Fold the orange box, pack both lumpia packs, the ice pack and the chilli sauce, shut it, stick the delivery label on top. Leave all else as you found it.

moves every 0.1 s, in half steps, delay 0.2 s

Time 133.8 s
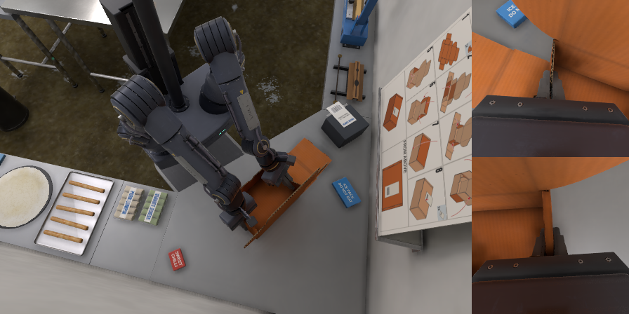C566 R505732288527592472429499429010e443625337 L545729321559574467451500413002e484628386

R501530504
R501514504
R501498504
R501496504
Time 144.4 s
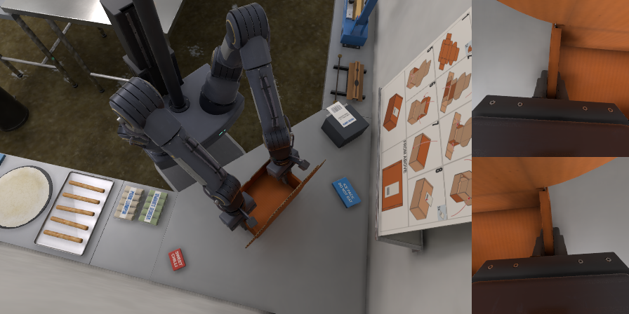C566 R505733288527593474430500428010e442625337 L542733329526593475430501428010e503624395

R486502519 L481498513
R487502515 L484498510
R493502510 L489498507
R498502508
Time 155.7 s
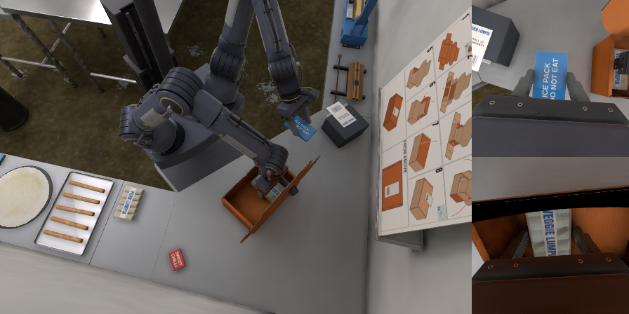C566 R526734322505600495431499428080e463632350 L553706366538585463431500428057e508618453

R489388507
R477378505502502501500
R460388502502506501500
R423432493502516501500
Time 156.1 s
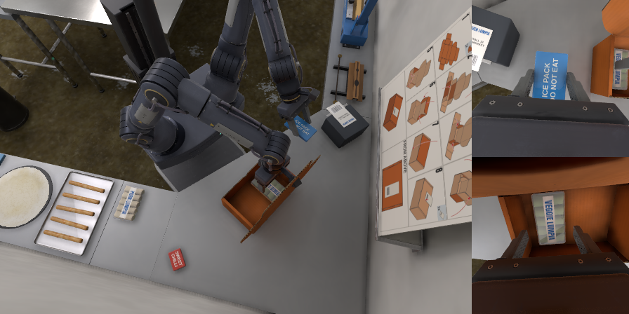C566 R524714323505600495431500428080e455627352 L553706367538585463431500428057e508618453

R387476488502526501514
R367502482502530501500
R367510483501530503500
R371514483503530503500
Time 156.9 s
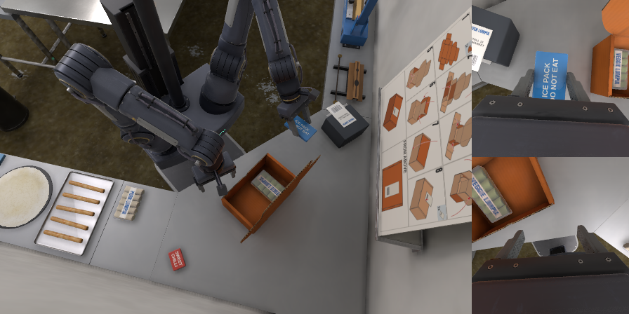C566 R478705317504600497410502457094e414615351 L553706366538585463431500428057e508618453

R369514484501530503500
R369512484501528503500
R371512483501528503500e369558497 L499498502
R371512483501530503500e377566510
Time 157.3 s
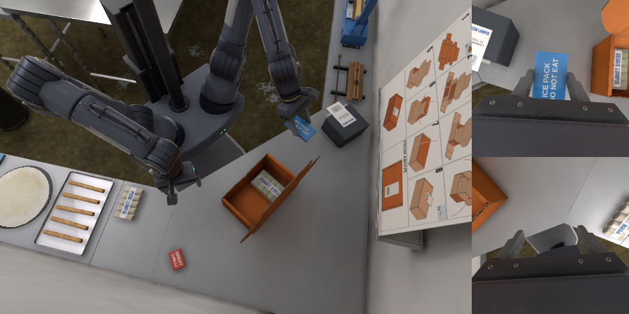C566 R450709313502600497402502478094e387619347 L553706366538585463431500428057e508618453

R369514482503530503500e388568530
R369514482501530503500e407564550
R375514484501530503500e426554561
R397524489501528503500e454536553
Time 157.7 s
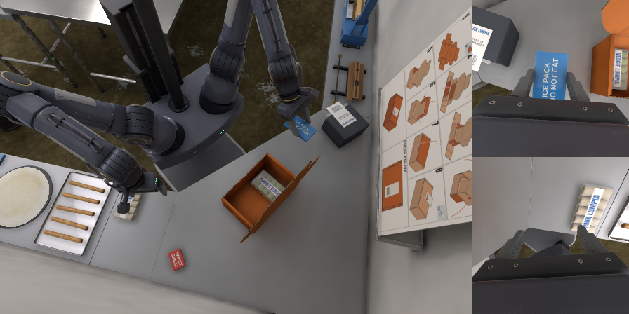C566 R422712309502600499400502500094e360633349 L553706366538585463431500428057e508618453

R425536491501524503500e479518535
R460538494501516503500
R484530497499510502500
R496516501
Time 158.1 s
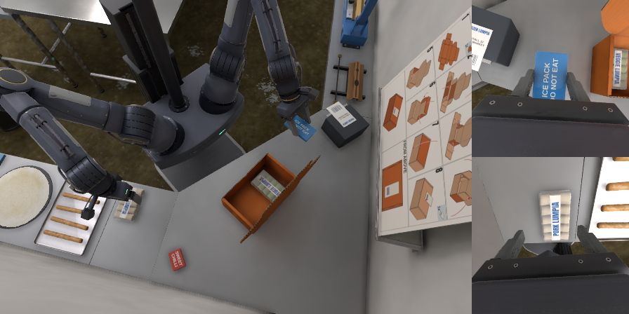C566 R403718307501600500402501519094e348642360 L553706366538585463431500428057e508618453

hold
hold
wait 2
R502498501
R504498501
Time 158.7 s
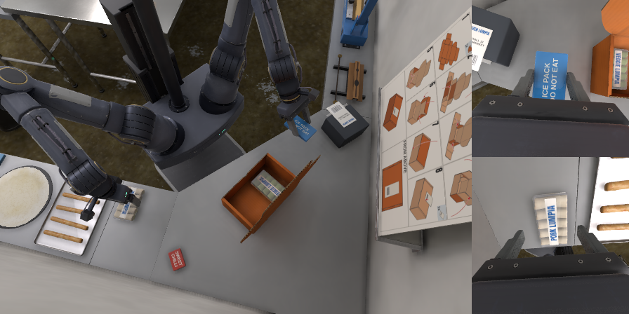C566 R402721307500600500402500522094e349641361 L553706366538585463431500428057e508618453

hold
R502500501
hold
hold
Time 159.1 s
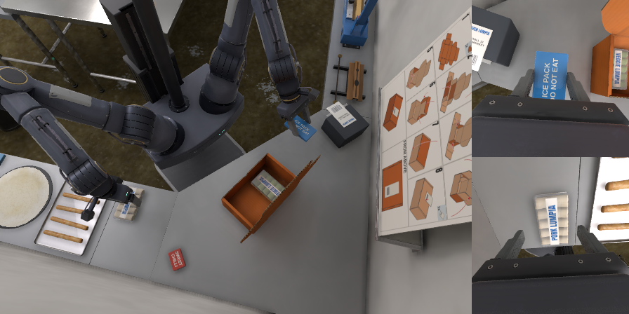C566 R402721307500600500402500522094e349641360 L553706366538585463431500428057e508618453

R497520503
R496540507e503498490
R498556508e508494482
R499558504e514490475
R499546502e513492477
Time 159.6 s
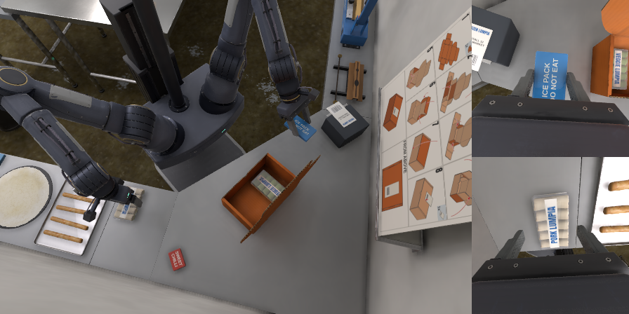C566 R402726307500600500402500522094e350641359 L553706366538585463431500428057e508618453

R500528500e509496484
Re504498493
R499502502
hold
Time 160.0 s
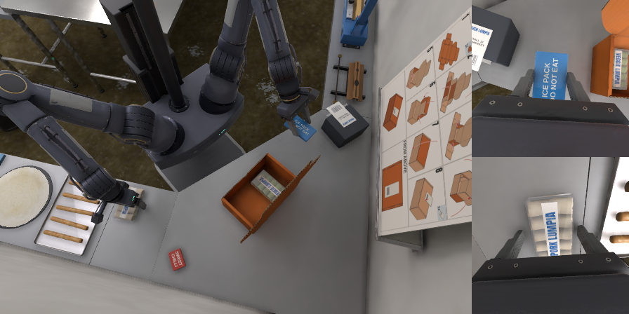C566 R402736307500600500402500521094e352639354 L553706366538585463431500428057e508618453

R499498502500500500469
hold
hold
hold
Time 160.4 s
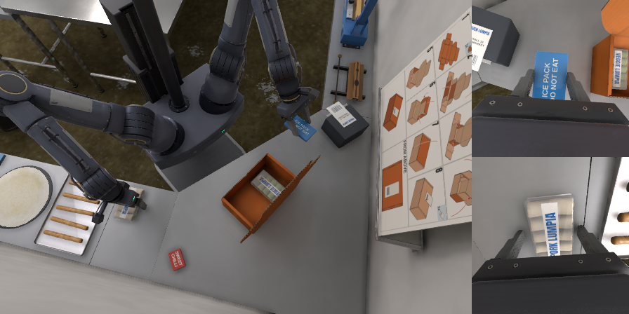C566 R402736308500600500402500521094e352639354 L553706366538585463431500428057e508618453

hold
hold
hold
hold
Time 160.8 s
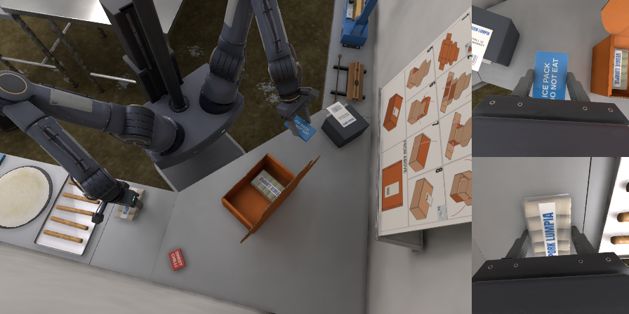C566 R402736307500600500402500521070e352639354 L553706366538585463431500428057e508618453

R500500500500500500493
R500500500500500500504
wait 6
R501480503
R506458500500498500500
R531436495500492500500e499500502
R560426489500484500500e514490475
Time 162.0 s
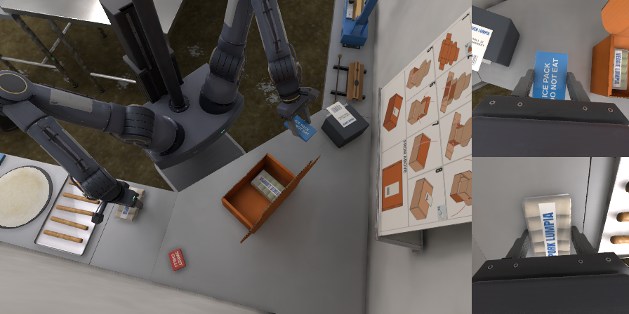C566 R402735307500600500402500521069e352639355 L553706366538585463431500428057e508618453

R588440486500476500500e545468449
R610460484500470500500e580448437
R617472482500468500500e607438446
R612474483501468498500
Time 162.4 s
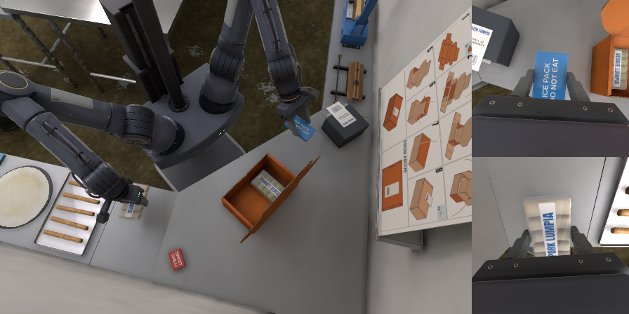C566 R413721305500600500401500511069e356636351 L553706366538585463431500428057e508618452

R602476484501472498500
R589476484499476497500e669432542
R585476483497478497500e654458542
R598476480499474497500e642480521
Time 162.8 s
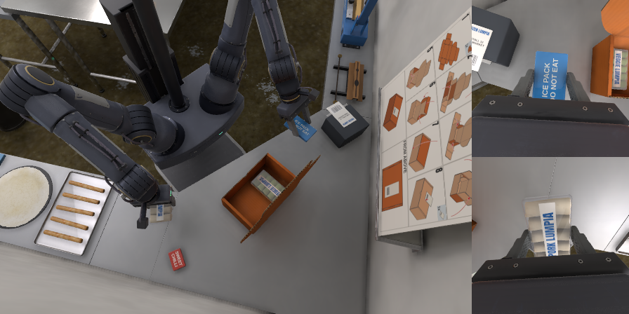C566 R437716302499600501401499487069e385620346 L553706366538585463431500428057e508618453

R609476480501470498500
R615476481500468500500
R617478488498468499500
R613486506499468497500
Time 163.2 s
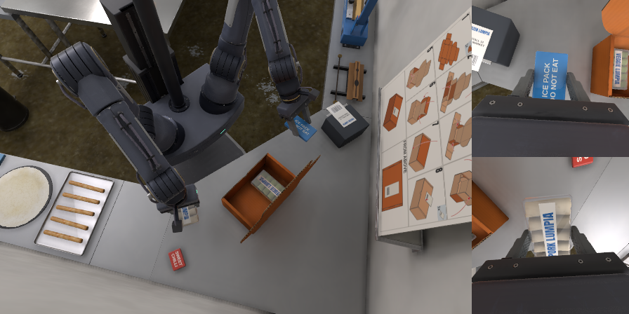C566 R458711298500600501405500469069e416615351 L553706366538585463431500428057e508618453

R613494521501466498500
R611502533501468498500
R603506540501470498500
R587506538501474498500
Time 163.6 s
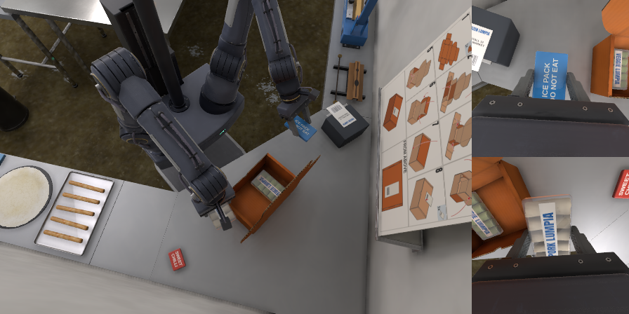C566 R484708299500600500416500446069e434618350 L553706366538585463431500428057e508618453

R568504530500480500500e547520511
R545502518498488499500
R527500513499492497500
hold
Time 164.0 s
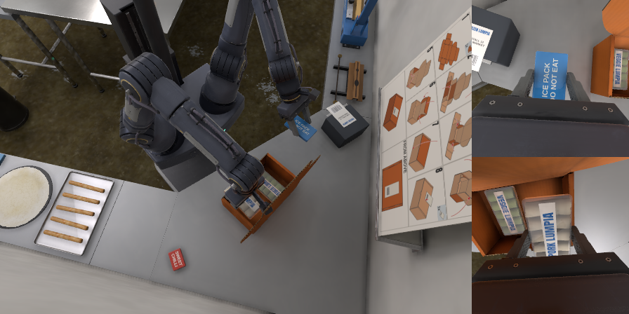C566 R504709306499600501428500431069e447622352 L553706367538585463431500428057e508618453

hold
hold
hold
hold
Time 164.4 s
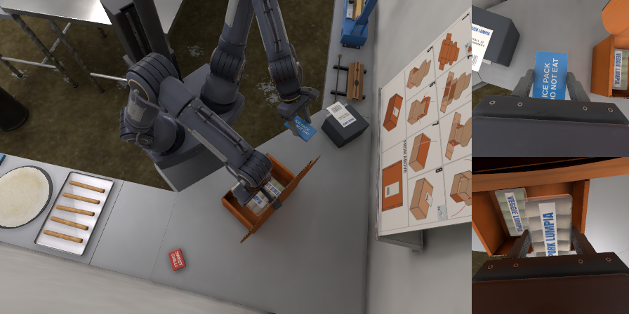C566 R507710308500600500430501428069e449623352 L553706366538585463431500428057e508618453

R496498501
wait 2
R498498499
hold
R498504499
R501522496
R506546495
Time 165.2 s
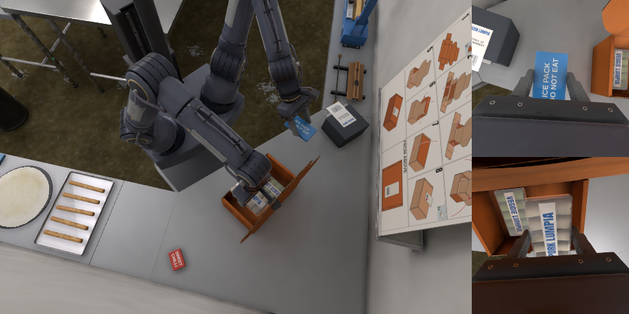C566 R507710308500600500430501428069e449623352 L553706366538585463431500428057e508618453

R506572494
R504586495500500500500
R501578496
R503562497
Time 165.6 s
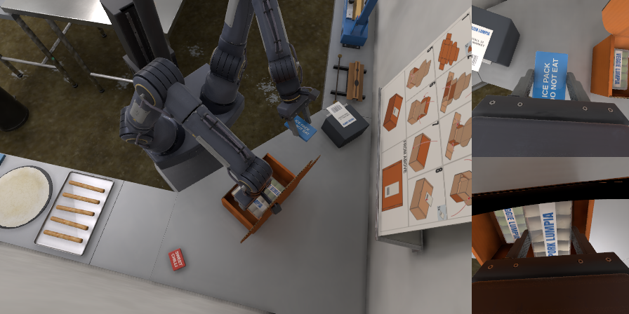C566 R508717307500600500430500428069e453626350 L553706367538585463431500428057e508618453

R501542496
R503524497500500500511
hold
hold
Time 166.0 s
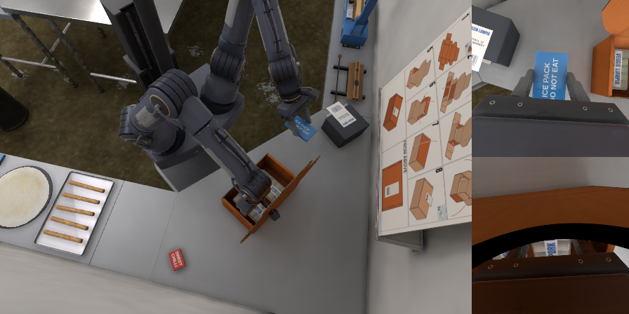C566 R509734306500600500430500428069e459631347 L553706366538585463431500428057e508618453

hold
hold
hold
hold
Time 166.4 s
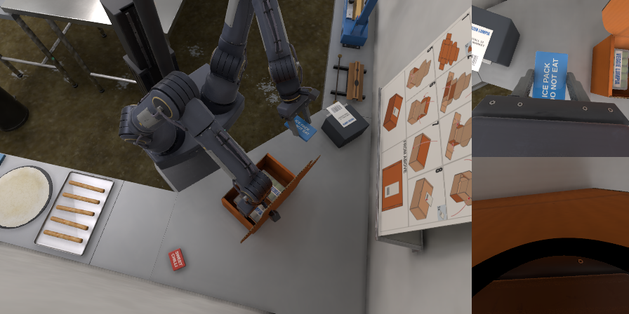C566 R510735305500600500430500428080e460632347 L553706367538585463431500428057e508618453

hold
R497480501 L486498485
R495454503 L473500466
R494420505e471474520 L456502440
R492398506e461468523 L443502419
R484384503e450466518 L435502406
